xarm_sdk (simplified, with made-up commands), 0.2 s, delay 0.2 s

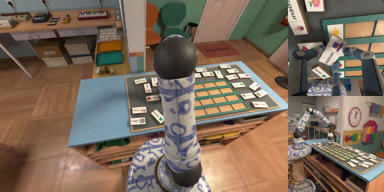R 481 -91 74, 0 1 -100, -58 -81 -1, 46, tips 0 -37 147, 23 15 144, -24 16 145. Base. Camera 14 138 663, 61 -11 -79, -18 -98 0
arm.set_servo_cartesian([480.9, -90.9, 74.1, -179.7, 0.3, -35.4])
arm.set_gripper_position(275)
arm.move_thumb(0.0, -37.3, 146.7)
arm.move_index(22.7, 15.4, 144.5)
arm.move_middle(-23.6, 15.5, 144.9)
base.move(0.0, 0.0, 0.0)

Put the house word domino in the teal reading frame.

arm.set_servo_cartesian([463.1, -137.3, 70.5, -180.2, 0.5, -70.4])
arm.set_gripper_position(183)
arm.move_thumb(0.0, -22.2, 143.0)
arm.move_index(23.7, 5.9, 142.9)
arm.move_middle(-24.3, 6.2, 143.7)
base.move(-0.2, -0.2, 0.0)
